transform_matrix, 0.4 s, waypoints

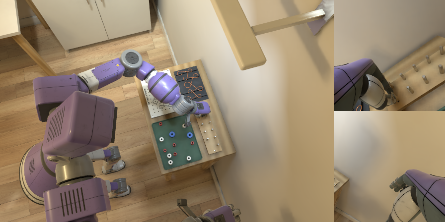R 473 -339 402, 0 0 -100, 100 0 0, 96, tips 15 -12 123, 21 106 124, 4 106 125, -13 107 122. L 610 88 49, 0 0 -100, -100 -1 0, 0, tips 15 -39 124, 16 -57 125, 6 -44 71, -10 -40 63. Base. Camera 333 -258 1298, 9 32 -94, 96 -27 0
right matrix: -0.001 1.000 0.000 0.473 1.000 0.001 0.001 -0.339 0.001 0.000 -1.000 0.402; gripper: 0.096; thumb: 0.015 -0.012 0.123; index: 0.021 0.106 0.124; middle: 0.004 0.106 0.125; ring: -0.013 0.107 0.122
left matrix: 0.008 -1.000 0.003 0.610 -1.000 -0.008 0.000 0.088 0.000 -0.003 -1.000 0.049; gripper: 0.000; thumb: 0.015 -0.039 0.124; index: 0.016 -0.057 0.125; middle: 0.006 -0.044 0.071; ring: -0.010 -0.040 0.063
base: 0.000 0.000 0.000

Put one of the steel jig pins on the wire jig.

left matrix: 0.009 -1.000 0.002 0.583 -1.000 -0.009 0.001 0.131 -0.001 -0.002 -1.000 0.086; thumb: 0.016 -0.052 0.120; index: 0.018 -0.045 0.121; middle: 0.006 -0.044 0.067; ring: -0.010 -0.040 0.059
